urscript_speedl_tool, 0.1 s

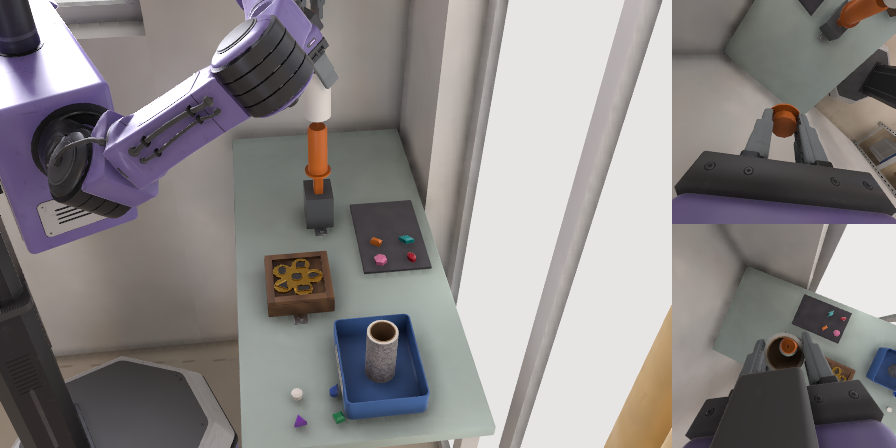R -26 646 1124, 38 87 32, 65 0 -76, 47. L -50 642 1340, 0 100 0, -78 0 -63, 31. Base. Camera 980, 0 66 75, 100 -1 0

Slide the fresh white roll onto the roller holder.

speedl(in_tool([-0.039, -0.006, 0.056, 0.00, 0.00, 0.00]), a=5) # right
rq_move(132) # right
speedl(in_tool([0.000, 0.000, 0.000, 0.00, 0.00, 0.00]), a=5) # left
rq_move(255) # left
set_base([0.000, 0.000, 0.00])
